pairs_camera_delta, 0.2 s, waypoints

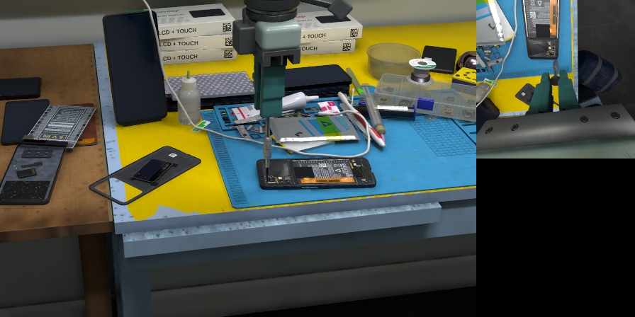R 40 -72 1046, -1 87 49, 27 47 -84, 15. Camera 584, 1 -87 -49

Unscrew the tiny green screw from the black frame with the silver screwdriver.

position x=+0 y=+2 z=+0 rotation rx=+0.4 ry=-24.3 rz=-13.7 grip=-7
